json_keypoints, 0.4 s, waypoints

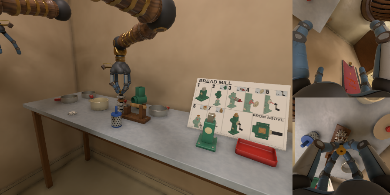R 713 84 169, 0 0 -100, 96 -27 0, 24, tips 0 -22 179, 22 0 179, -1 21 179, -22 0 178. L 279 678 389, 0 0 -100, 0 -100 0, 195, tips 0 110 179, 110 0 179, 0 -110 179, -110 0 179. Camera 77 -555 365, 79 55 -26, 58 -82 3
{"right": {"points": [712.8, 84.4, 289.0, 691.6, 89.6, 168.9, 733.8, 78.0, 169.0], "thumb": [0.0, -21.8, 178.6], "index": [21.9, 0.4, 178.6], "middle": [-0.6, 21.5, 178.8], "ring": [-21.6, -0.1, 178.5]}, "left": {"points": [279.5, 677.7, 509.0, 279.2, 569.9, 389.0, 279.3, 785.3, 388.9], "thumb": [0.0, 109.7, 178.9], "index": [109.7, 0.0, 178.9], "middle": [0.0, -109.8, 178.8], "ring": [-109.8, 0.0, 178.8]}}

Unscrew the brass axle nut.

{"right": {"points": [712.6, 84.7, 289.6, 700.0, 77.0, 169.6, 725.3, 91.1, 169.6], "thumb": [0.0, -11.8, 173.4], "index": [7.2, -0.6, 170.9], "middle": [0.4, 7.2, 171.5], "ring": [-7.1, -0.1, 170.9]}, "left": {"points": [279.0, 677.8, 508.6, 278.8, 570.2, 388.6, 278.9, 785.6, 388.7]}}
